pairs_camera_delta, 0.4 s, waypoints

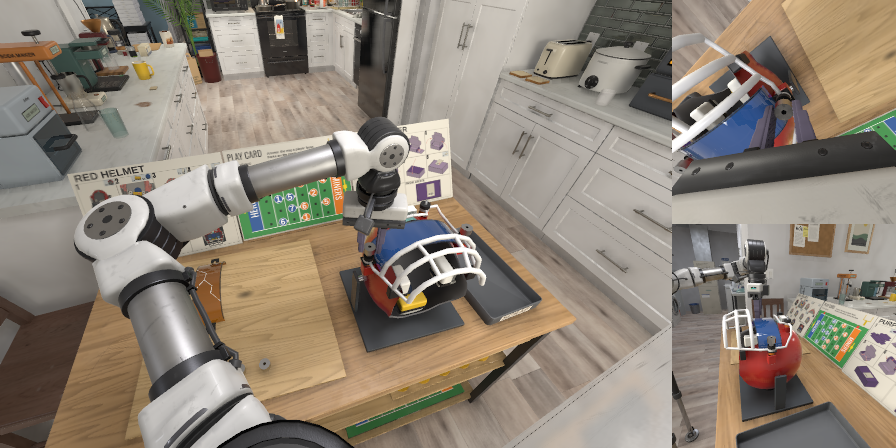R 69 44 578, 0 73 69, -100 -6 7, 24. Base. Head -25 43. Camera 704, 0 -73 -68

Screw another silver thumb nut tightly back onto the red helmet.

position x=+0 y=+1 z=+0 rotation rx=+0.0 ry=+35.6 rz=+33.6 grip=+15 | base forward=+0 left=+0 turn_left=+0.0 | head pan=-0.2 tilt=+0.0
